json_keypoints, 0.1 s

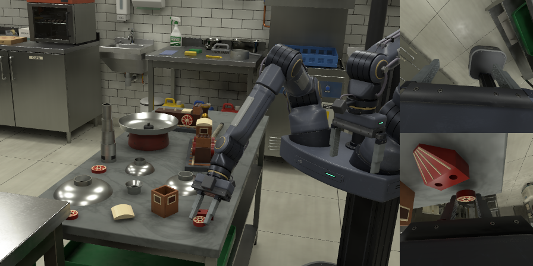R 654 17 814, 63 29 -72, -42 91 0, 37. L 421 320 1053, 0 0 -100, 0 -100 0, 110. Base. Camera 1289 960 1441, -53 -79 -31, -84 54 3
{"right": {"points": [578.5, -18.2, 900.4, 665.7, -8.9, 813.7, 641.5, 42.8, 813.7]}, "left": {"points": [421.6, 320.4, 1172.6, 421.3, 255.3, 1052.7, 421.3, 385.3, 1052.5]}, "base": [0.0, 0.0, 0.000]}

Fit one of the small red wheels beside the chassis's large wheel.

{"right": {"points": [579.0, -20.3, 908.8, 654.2, 5.3, 818.3, 645.2, 23.6, 818.3]}, "left": {"points": [421.5, 320.0, 1172.7, 421.4, 255.0, 1052.7, 421.4, 385.0, 1052.7]}}
